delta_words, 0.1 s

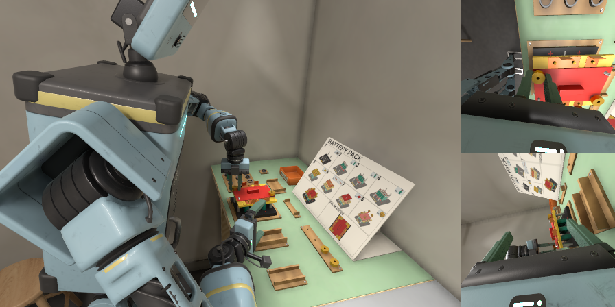R 95 504 635, 54 0 84, 1 100 -1, 110. L 18 537 883, 0 100 0, 100 0 -4, 24. Base. Camera 633, 0 40 92, 100 0 0

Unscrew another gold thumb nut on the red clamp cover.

R right 0 L right 0 ccw 2 close 10 B500500500
